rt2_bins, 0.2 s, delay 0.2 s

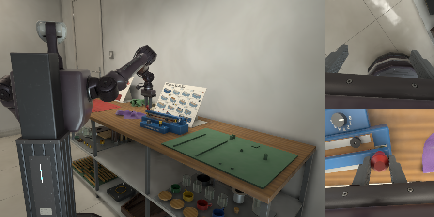R 546 -419 889, 1 -1 -100, 75 66 0, 30. L 553 186 649, 0 0 -100, 0 -100 0, 110. Base. Camera -967 -421 1237, 97 -7 -23, -6 -100 2

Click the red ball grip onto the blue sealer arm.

0 129 128 131 128 128 128 252 128 128 128 128 128 128 0 128 128 128
